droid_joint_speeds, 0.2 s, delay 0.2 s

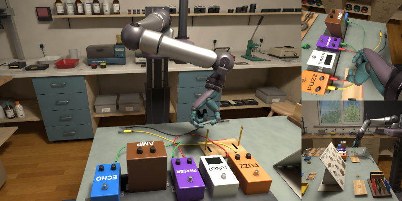R joints 26 99 75 91 57 -92 3, 570 97 128, 49 21 -85, -16 -93 -32, 12, tips 17 28 106, 17 66 108, 7 43 74, -10 40 65, -22 40 58. Torso joints 907. Base. Camera 1133 -158 499, -91 8 -41, 10 100 -1

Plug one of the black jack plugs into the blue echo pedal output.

[0.43, 0.03, -0.18, 0.39, 0.06, -0.13, 0.61, 0.87, 0.000, 0.000, 0.000, 0.000, 0.000, 0.000, 0.000, 0.000, 0.000, 0.000, 0.000, 0.000, 0.000, -0.005, 0.006, -0.006, 0.000, 0.000, 0.00]
